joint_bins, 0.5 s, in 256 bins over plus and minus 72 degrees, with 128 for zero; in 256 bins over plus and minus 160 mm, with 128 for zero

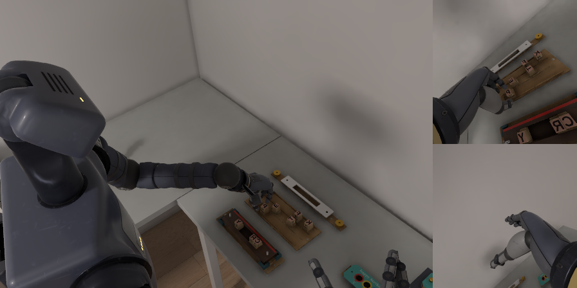R joints -22 35 38 142 -100 32 -117, 418 -277 1305, 50 87 3, 85 -50 20, 96, tips 15 -12 123, 21 106 124, 4 106 125, -13 107 122, -28 104 102. L joints 14 29 -36 106 3 -76 52, 506 195 887, 0 1 -100, -98 -20 0, 15, tips 15 -26 124, 15 -69 126, 7 -43 74, -10 -40 66, -21 -39 59. Torso joints 831. Camera 145 -516 1878, 24 70 -67, 90 -42 -12

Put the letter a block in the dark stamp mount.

128 128 128 128 128 128 128 255 128 128 128 128 128 128 128 128 128 128 128 128 128 128 128 138 133 134 108 143 143 115 41 128 128 128 128 128 128 128 128 128 128 128 128 128 128 128 128
